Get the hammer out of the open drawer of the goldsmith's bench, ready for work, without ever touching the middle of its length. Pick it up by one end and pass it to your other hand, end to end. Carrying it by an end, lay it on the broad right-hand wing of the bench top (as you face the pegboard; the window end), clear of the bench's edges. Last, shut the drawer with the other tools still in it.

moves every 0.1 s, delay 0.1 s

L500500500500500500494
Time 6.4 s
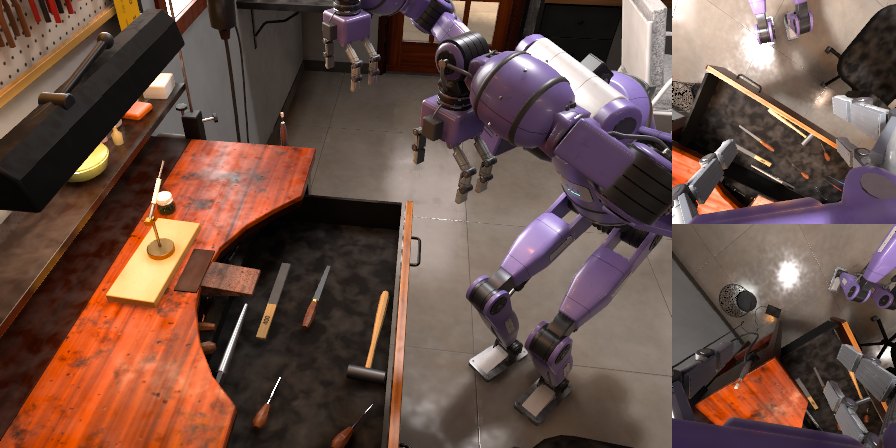C540 R503657575500600500561500420128e560633625 L550658468500600500561500421128e606616408

L497504496500496500500
L493511490500490500484
L488518484500483500500
L484523479500477500476
L484524478500474500500
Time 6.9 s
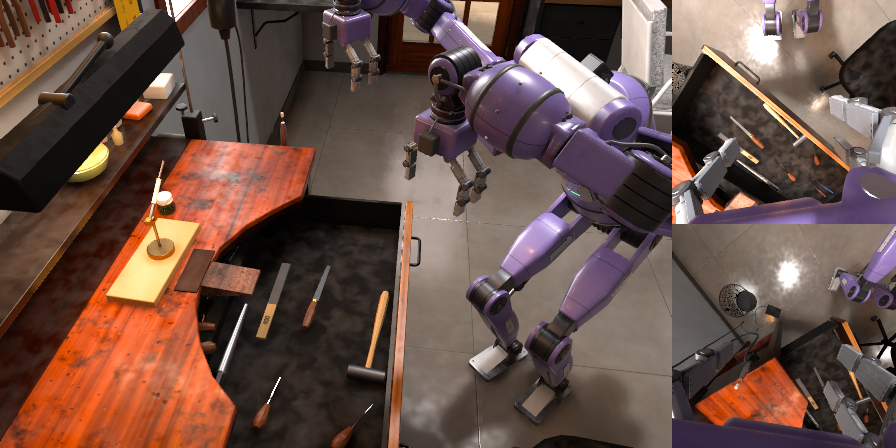C540 R503657575500600500561500420128e560633625 L545665462500600500578500438108e606619406

L484524479500473500487
L485522480500474500500e502506495
L485522480500474501490e502504496
L485521480500473501500
L486521481500474500492
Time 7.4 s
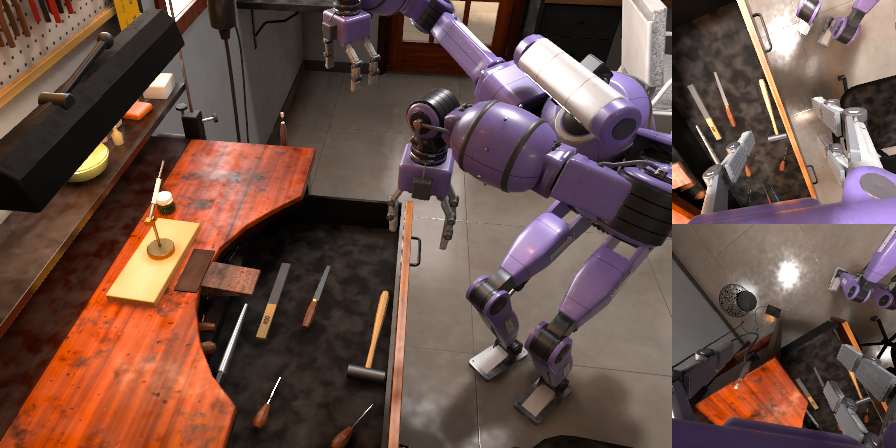C540 R503657575500600500561500420128e560633625 L537678450500600500599500485087e606624403

L486521482499474500500
L487521482499474500491
L487520482500474501500
L486520482500473501491e498505499
L486521482500473501500
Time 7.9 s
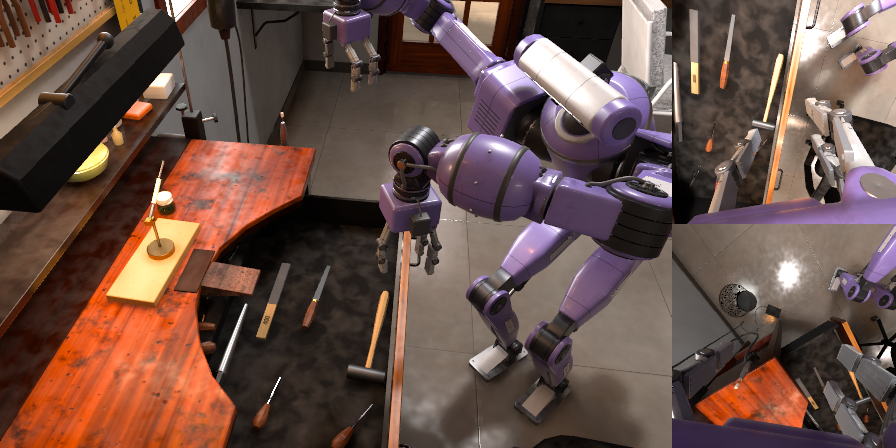C540 R503657575500600500561500421128e560633625 L529689440500600500593500536065e604628402

L487522483500474500491
L487523483500474500500
L487523482499474501497
L487525482499474501500
L487526483500474500500e493507503
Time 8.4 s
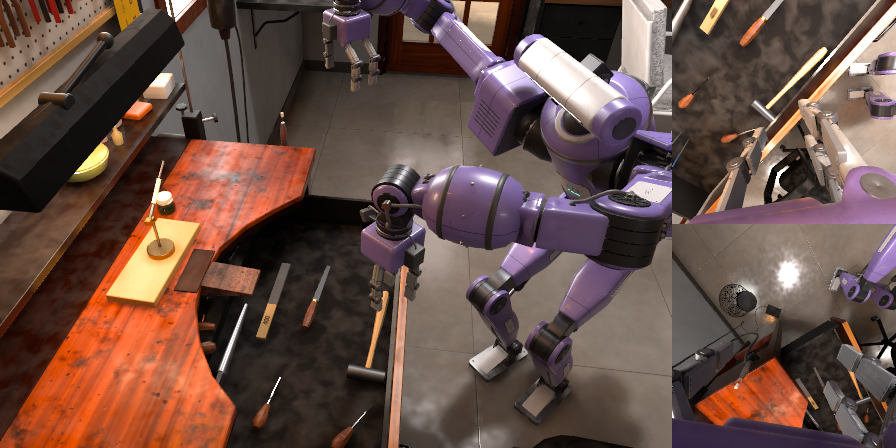C540 R503657575500600500561500421128e560633625 L522702430500600500564500577054e601634402

L490526488500478500500e492490511
L492520492500483500500e492470522
L494515491500486501500e490466527
L493513490499487501500e490473527
L493518488499488501500e488487522
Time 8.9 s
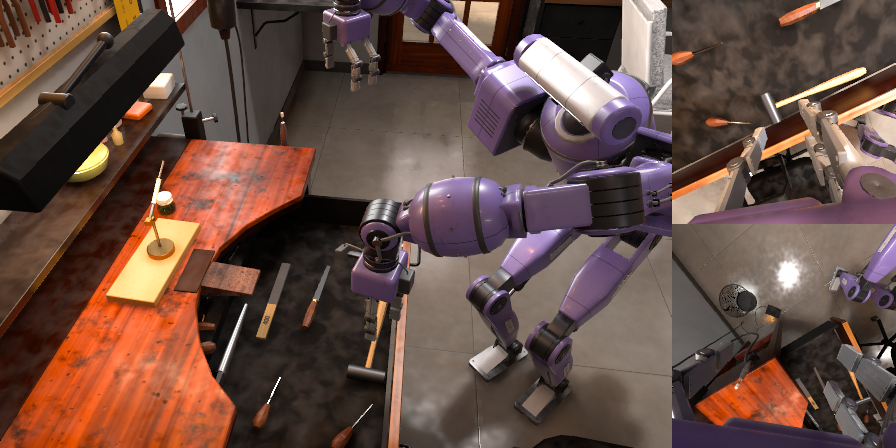C540 R504657576500600500561500420128e560633625 L517714424501600500534499594054e596623413

L491525487500489501500e485500517
L491528488500492500500e487510510
L492524490
L496518494
hold
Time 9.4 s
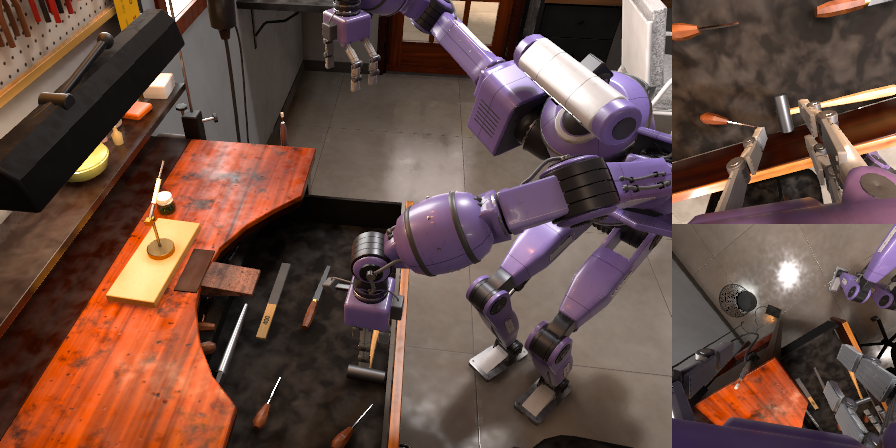C540 R503657575500600500561500421128e560633625 L513726418501600500522499597054e589628417

L500501500
hold
hold
L500510499
L501520499500499500500
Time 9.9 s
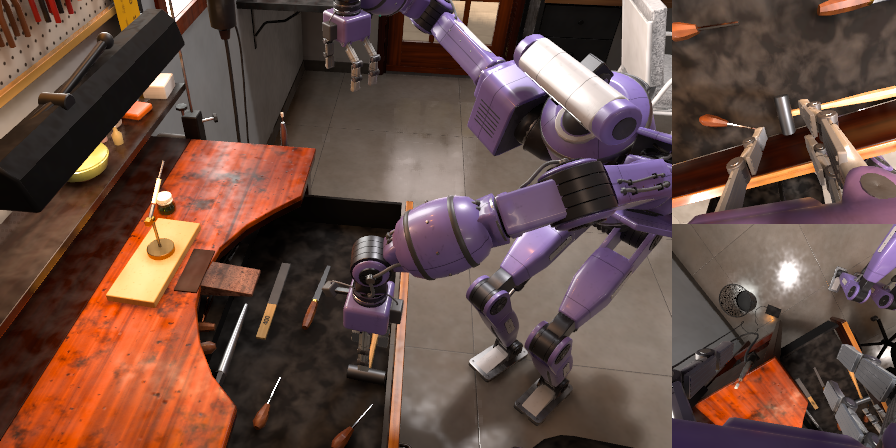C540 R503657575500600500561500421128e560633625 L513728418500600500523500597054e589629417

L501527500
L501530500e494514501
L501529499e494513502
L500524500e495513501
L499516500e496509501
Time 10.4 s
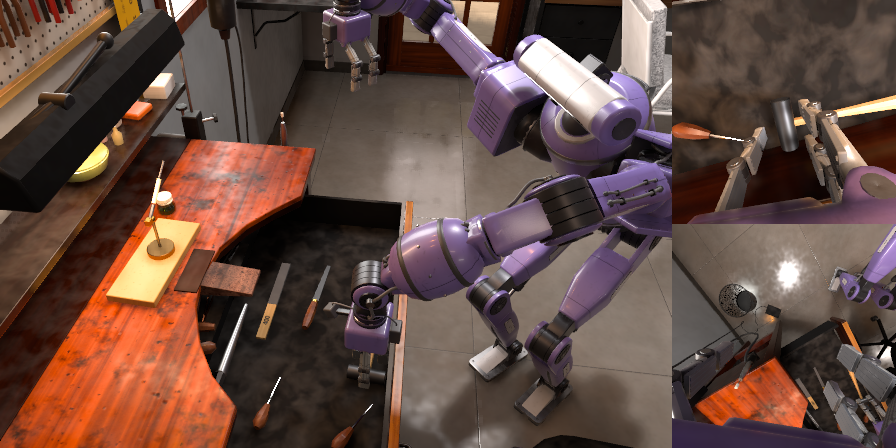C540 R503657575500600500561500420128e560634625 L514743418500600500522500598054e586637417

L501513500500500500460
L499504500500500501460
L501503501500500500460
L500500500
L500500500500500500460
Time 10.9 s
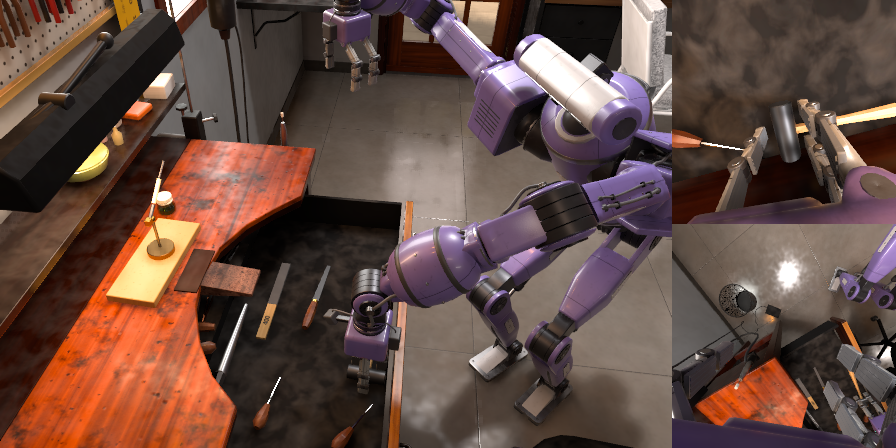C540 R503657575500600500561500421128e560633625 L514746418500600500522500598038e585639417

L500500500500500500462
hold
hold
R501500498500500500491 L500498500
R505502486 L500492501
R509503472500500500473 L499482502
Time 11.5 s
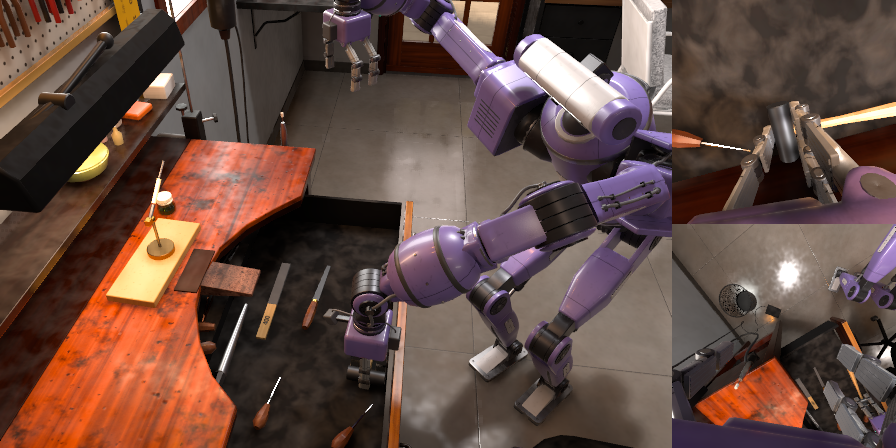C540 R504657574500600500561500420128e559634624 L514746418500600500522500598029e585638417

R514505457e479506488 L498469503
R518507446500500500464e472508483 L497457505
R519507442e467509477 L496448508
R520507441499500499482e464509471 L494442511500501500500
R520507441e464508466 L490442520500508500500e505482505
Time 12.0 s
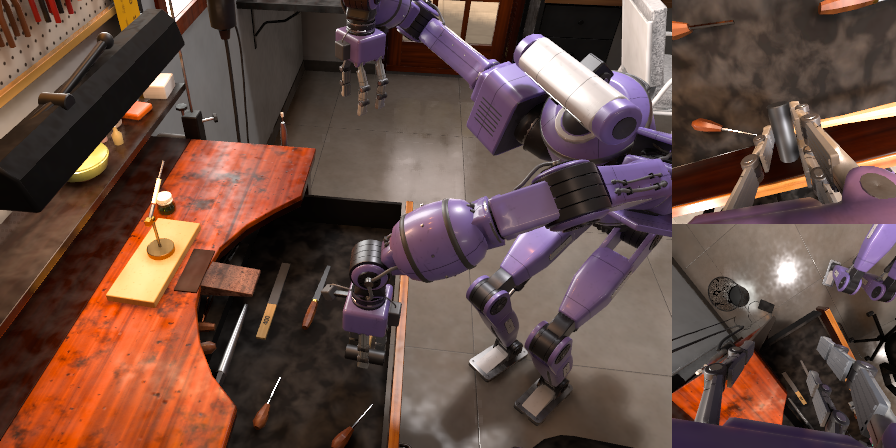C540 R513660548499600501560501420083e544638613 L512724421500600500522501598029e589625420

R519507441499499499473 L485446529501516499500e499495505
R519508441 L480456536500521499500
R520509441 L476464543500524500500
R520512443 L474470549500525500500
R518514445e481494456 L474472550501524500500
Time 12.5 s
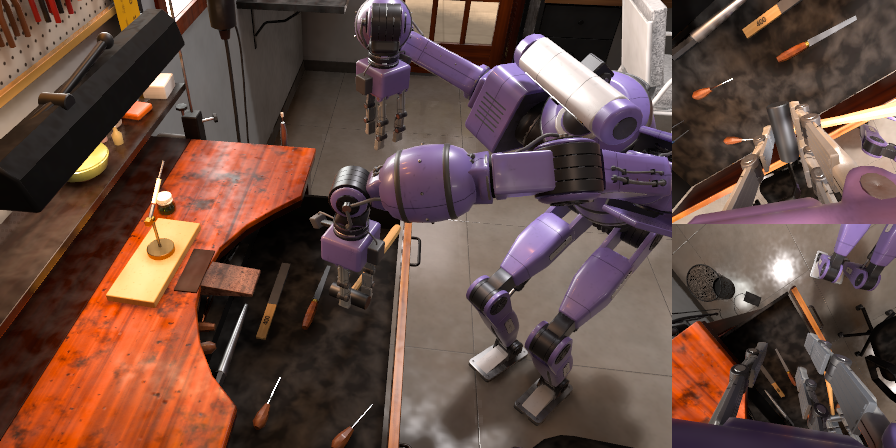C540 R524665515500600501561501421050e528637589 L502699440500600499555501583029e583624431

R515515452 L477477544501520500500e479517531
R513514461499500500500 L482481535500515501500e482520523
R510512471 L487487524500510501500e487515519
R506509481 L491492516501507500500e491508519
R502504491 L495495509e495504512
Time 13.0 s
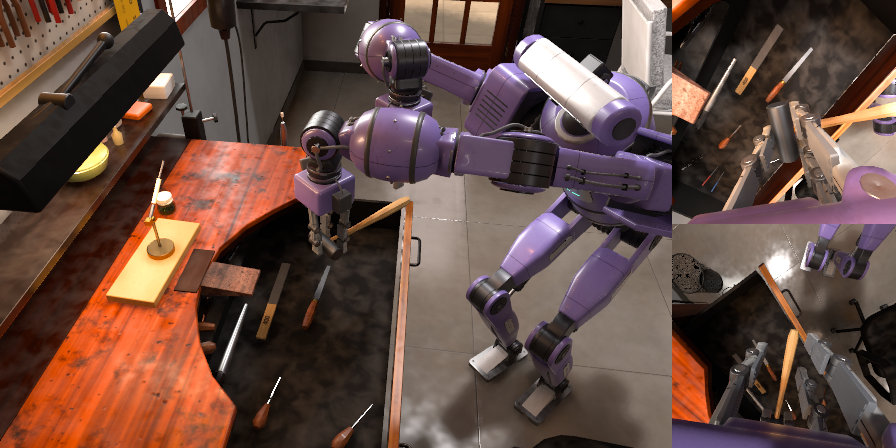C540 R532672494500600501561501421050e522636573 L491688459500600500578500563029e574631445

hold
R500500500
hold
R500502500
R499513500
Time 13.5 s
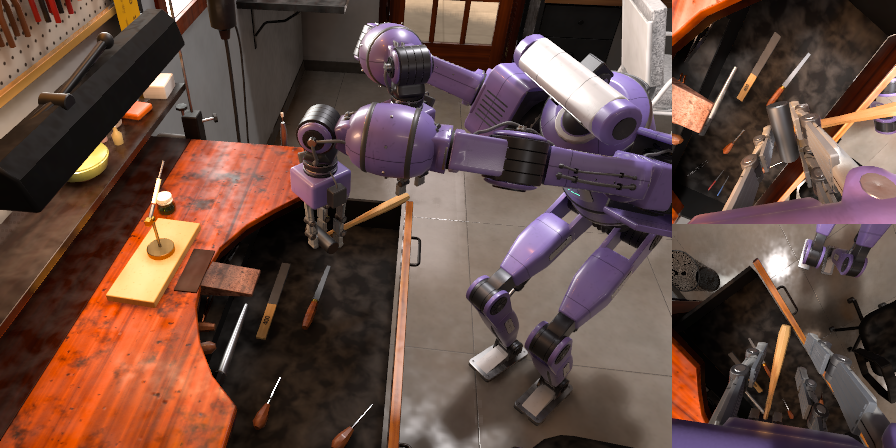C540 R532673492500600500561500421050e522636573 L490687461499600500579500561029e574631446

R498524499
R498529500
R499528500
R499521500
R500514500
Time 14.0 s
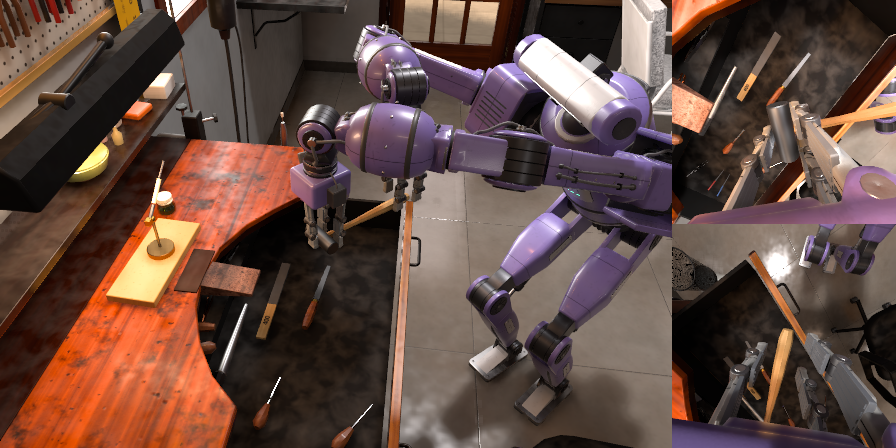C540 R531686492500600500561500421050e522639575 L490688461499600500579500561029e574631445

R500507500
R500502500
hold
R500500500500500500460
R500500500500500500460
R500500500500500500460
hold
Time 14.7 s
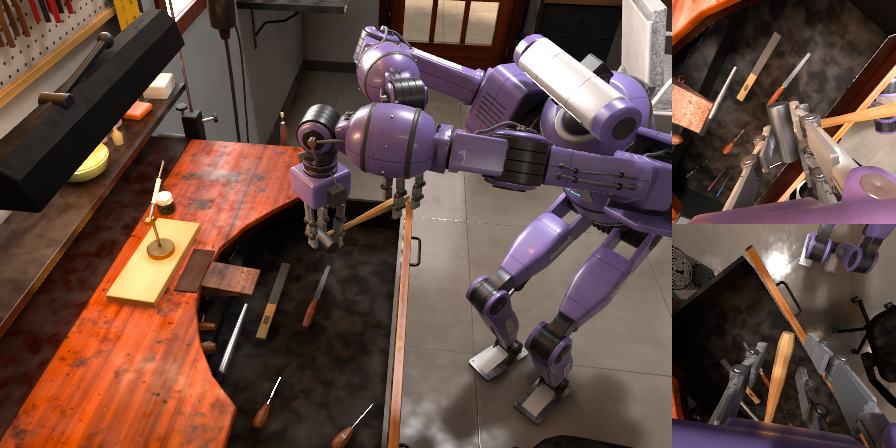C540 R531689492500600500561500421049e522639575 L490688461499600500579500561029e574631446

R500499500500500500460
R500499500500500500463
hold
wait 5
L500500500500500500529
hold
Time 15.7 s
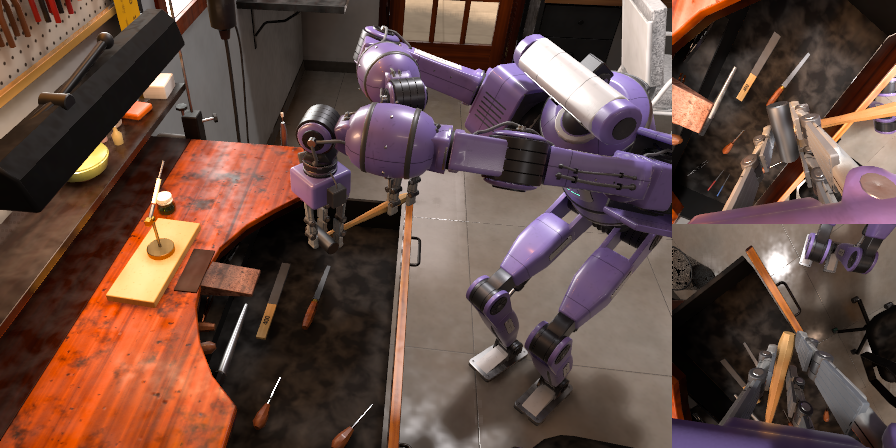C540 R531688492500600500561500421021e522639575 L490687461500600500579500561029e573632446

hold
hold
hold
hold
R500499500499500501500
hold
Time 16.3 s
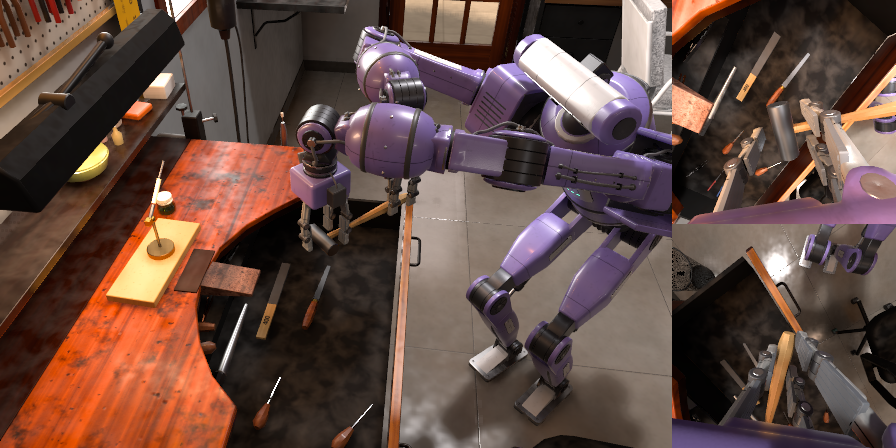C540 R531689492501600501561500421021e522639575 L490687461500600500579500561058e573632446

hold
Le499505497
hold
R500500500 L500498500e498506498
L500487500e499502502
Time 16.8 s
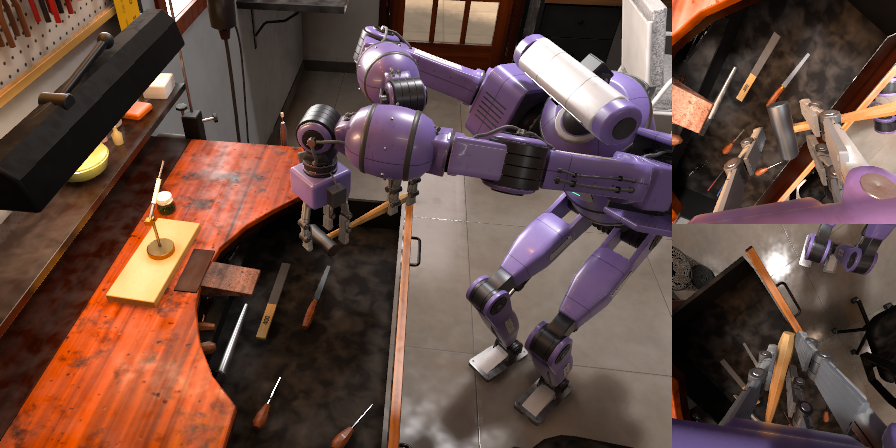C540 R531689492501600500561500421021e522639575 L490687461500600500579500561058e573634445

L502476499
L509466497499501501500
R499499501 L516465494498503502500e513484479
R494499503499501501500 L523483490497505503500e519492459
R488499505500503501500 L526504489497507505500e521499449
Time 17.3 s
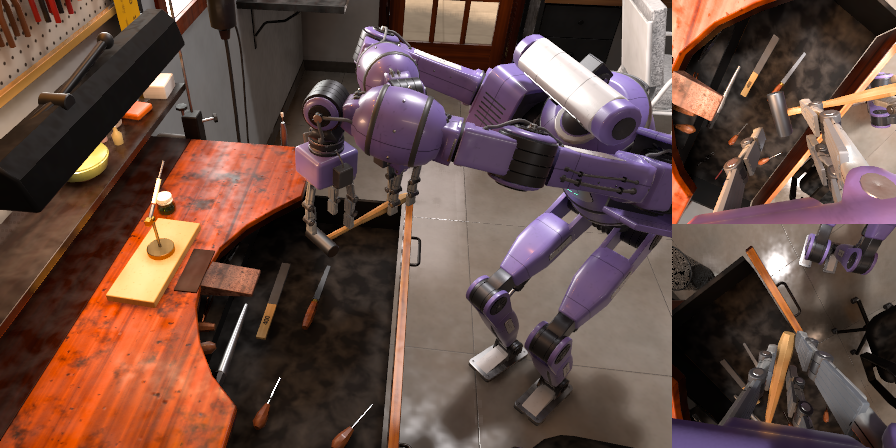C540 R531689493501600500561500421021e522639576 L495673459497600498581503559058e578628436

R484499507500504501500 L528514488497508505495
R473498513500506501500 L534518487496510507500
R460497520499509501500 L540522485495512508487
R454497524499512501500 L543524484495513509500
R451498525500514501500 L543525483496514511480e546506453
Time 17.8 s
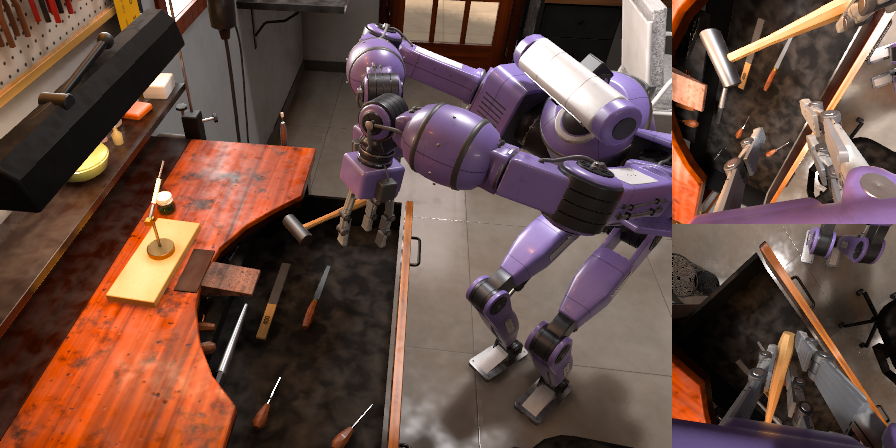C540 R515688500501600500551499414021e524640584 L514682452481598491589521541051e598629407

R450497525500514501500 L543527483497515511500e550508456
R451497524500514502500 L542529483497515511493
R450498525500514502500 L539533485497515512500
R450498525500514502500 L535537487498515512491
R450497524501513502500 L530541489499515511500
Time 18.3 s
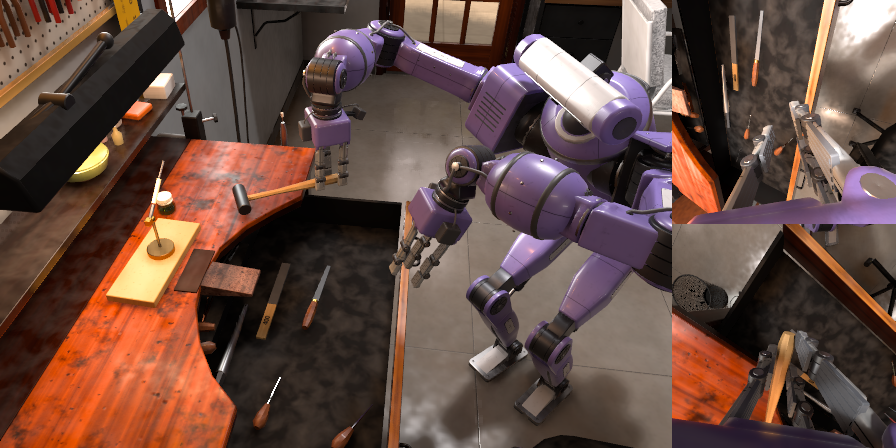C540 R488687514502600499526499403021e526640587 L537698443456589493588545513027e626638386

R450497524501512502500 L525544490500515511500e545528479
R450498524500510502500 L519548492501513511500e540530485
R451500524500507502500 L513550495501512510500e532533488
R458508520501504503500 L508547498501509507500e518530493
R469517515 L503541498501505504500
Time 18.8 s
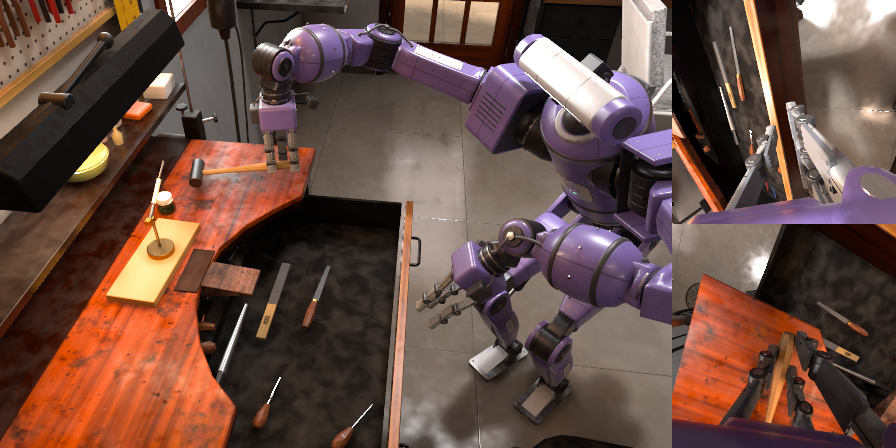C540 R461686527502600499508499400021e523641580 L548724439438578506578562492021e645655379

R481520509 L500532499500503502500
R491516503 L498522500
R498511500 L499512500
R501506500 L500504500
R501504499
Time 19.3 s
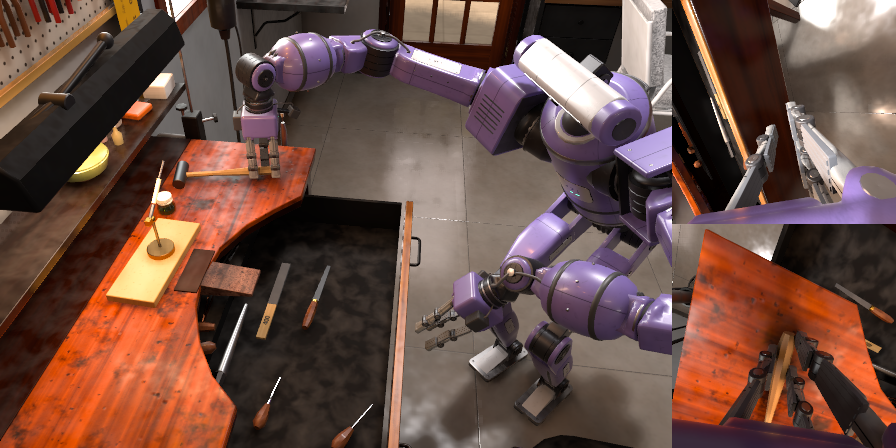C540 R454695530499600500507500400021e522643580 L548736439436576509576564489021e644662378

hold
hold
R500500500
R500501500500500499531
hold
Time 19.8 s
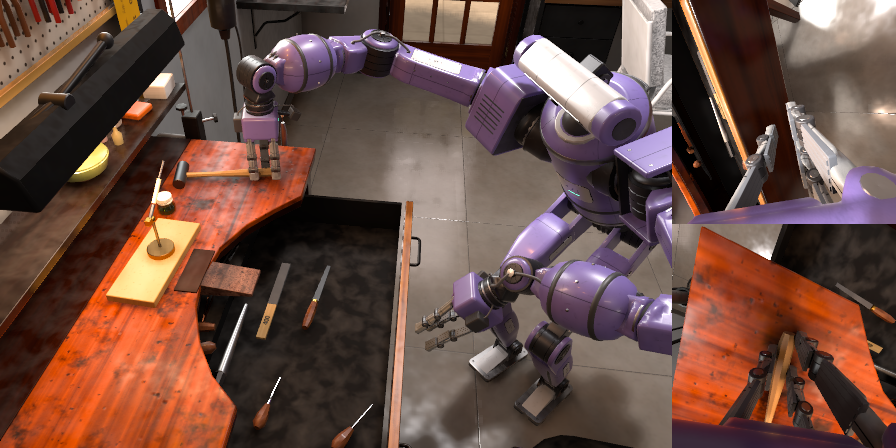C540 R454695530499600500507500400021e522643580 L547736439436577509576564489021e644662378

R500500500
hold
hold
hold
hold
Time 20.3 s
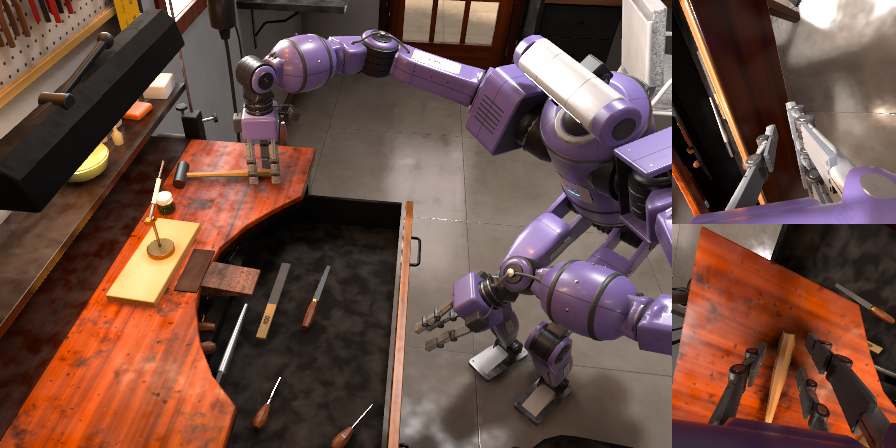C540 R454695530500600500507500400052e522643579 L547736439436577509576564489021e644662378

R500493500 L494500501
R500484500 L487500502
R501474500 L482500503501499500500
R503468500 L480500503e480500505
R507465499 L481500503500500500500
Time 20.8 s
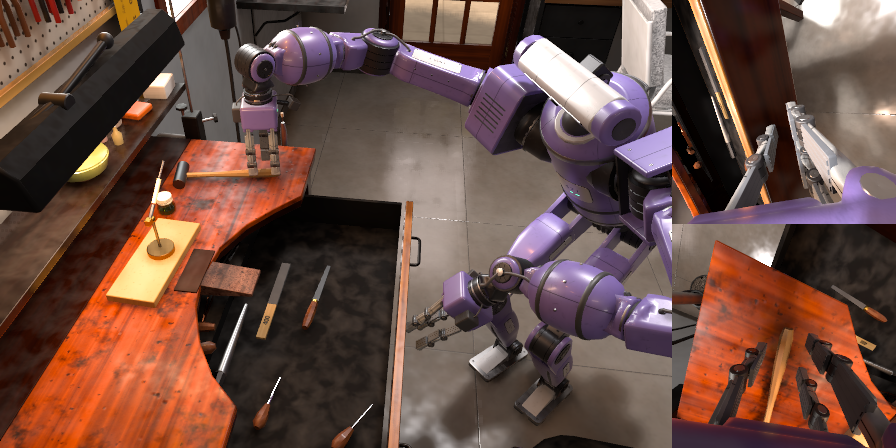C540 R454685530500600500507500400052e522640578 L541736440436576509576564490019e638663379

R513467498 L481501502
R519472497 L480502503
R525477496 L478501503
R525482496 L470500504500500501497
R521487497 L464500505
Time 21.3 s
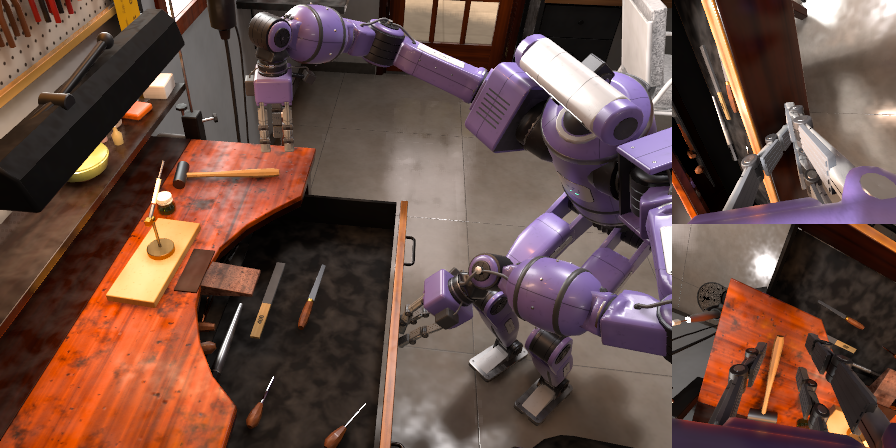C540 R466670528499600500507500400052e525637582 L530736441437577509577563490017e628663382

R515492497 L457500506e466503514
R511495498 L452500507e464501516
R505498499 L450500507e463503519
L450500507e464504520
L450499507
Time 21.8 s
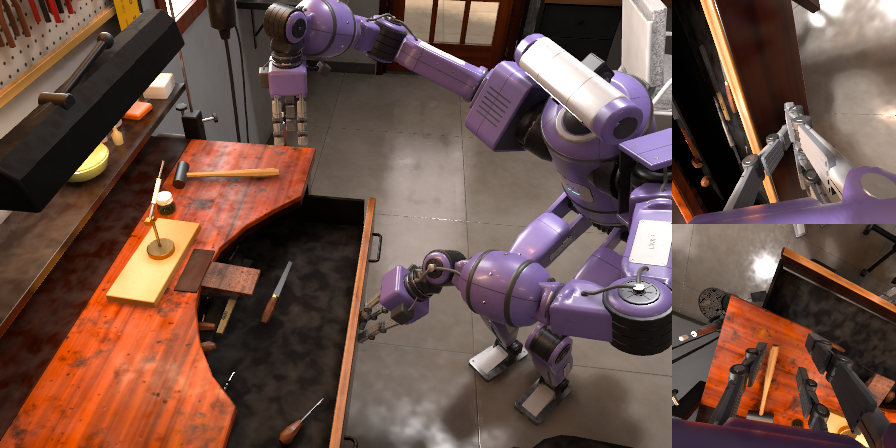C540 R471666528499600500507500400052e526636584 L507737444437577509577563490016e609664390

R499501500 L450499507
L450499507
L451499507e469504527
L455499507e470503528
L460499506
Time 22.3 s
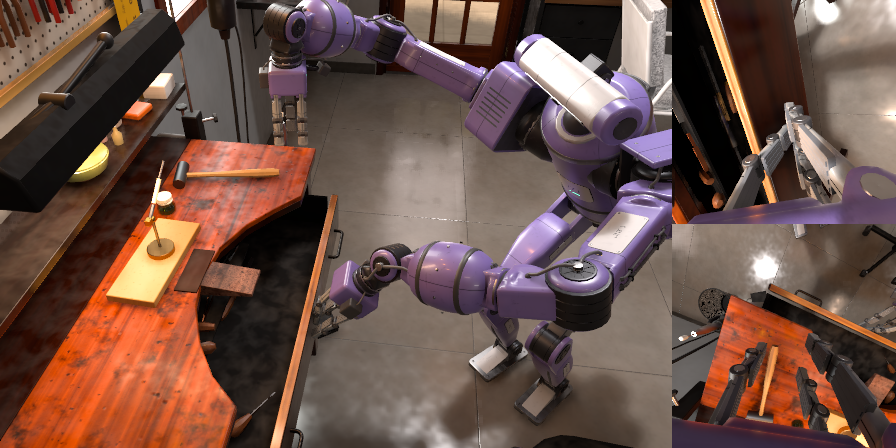C540 R471666527500600500507500400052e526636584 L482737448437578509577563490016e592666404

L467499505
L472499504
L478499504
L483499503
L487499502
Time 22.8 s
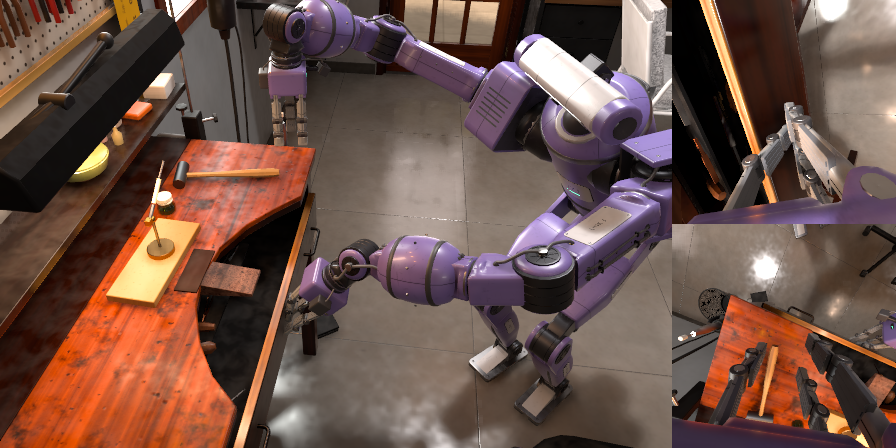C540 R471667527500600500507500400052e526636584 L470737449437577509577563490016e584669413

L490499502
L492499502
L492499501
L493499501
L493499501
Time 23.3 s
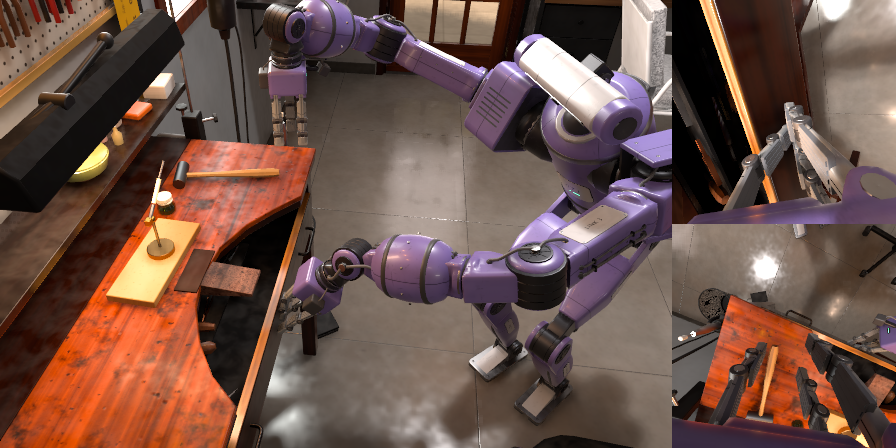C540 R471667528500600500507500400052e526636584 L467737450437577509577563490016e583670415

L493499501
L493499501
hold
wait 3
R498502500
R497502500
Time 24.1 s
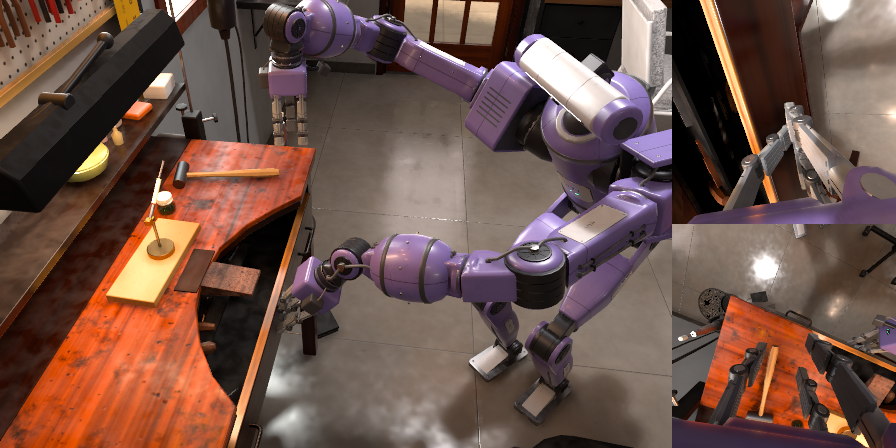C540 R471666527500600500507500400052e526636584 L467737450438578509577563490016e582670416

hold
hold
L503496500
L514492498500500502514e511489484
L529490496e519485475
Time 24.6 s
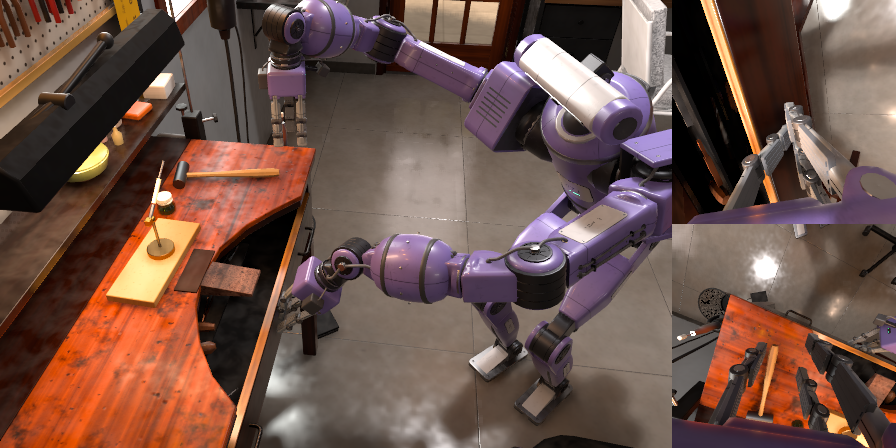C540 R470667527500600500507500400052e526636584 L468735450437577509576564490016e585667413

L538488494500500501532e525485470
L540488493500500500500e527486471
L538489494500500499540e527487474
L531491495
L523494496
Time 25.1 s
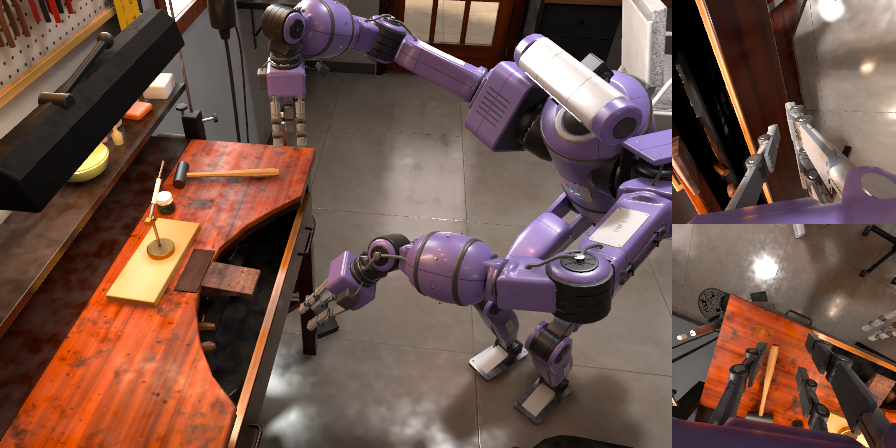C540 R471667527500600500507500400052e526636584 L488729447436576508576565490019e598660398

L512497498
hold
hold
L500500500
hold
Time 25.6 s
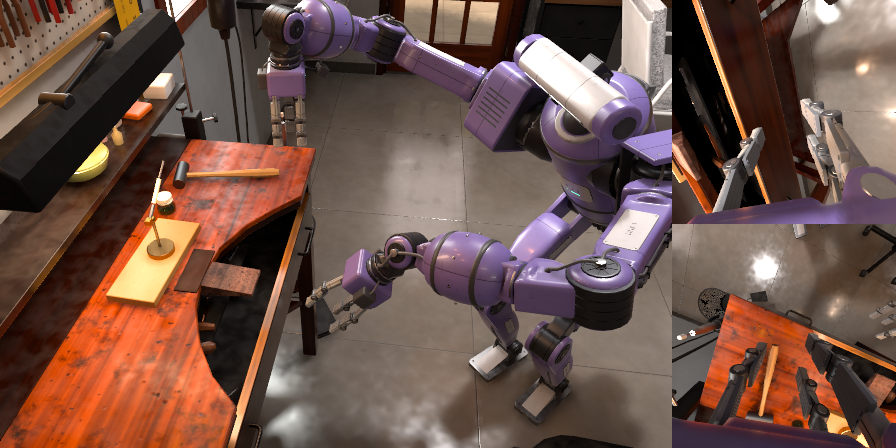C540 R471667527500600500507500400052e526636584 L492728446436577508576564490060e600660397

hold
hold
hold
hold
hold
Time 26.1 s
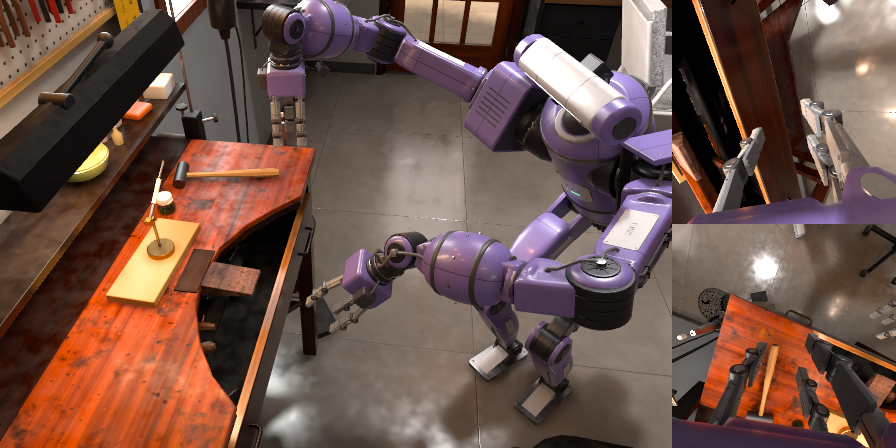C540 R471667527500600500507500400052e526636584 L493728446437577508576564490060e600660397

hold
hold
hold
hold
hold
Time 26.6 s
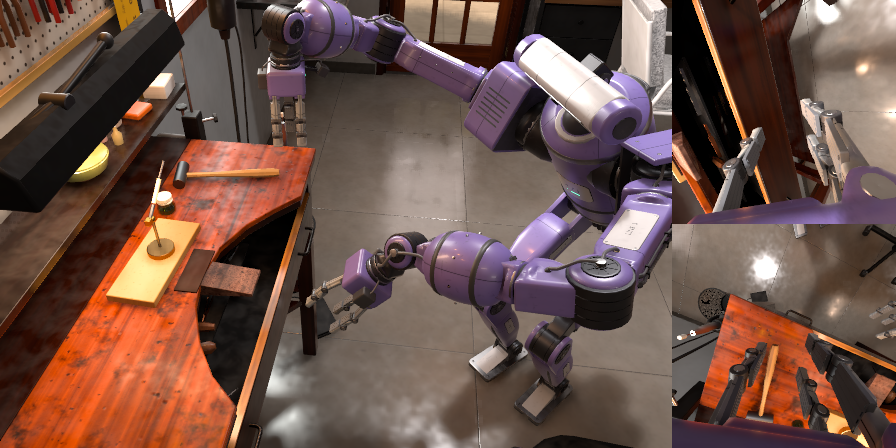C540 R471667527500600500507500400052e526636584 L493728446437577508576564490060e600660397

done
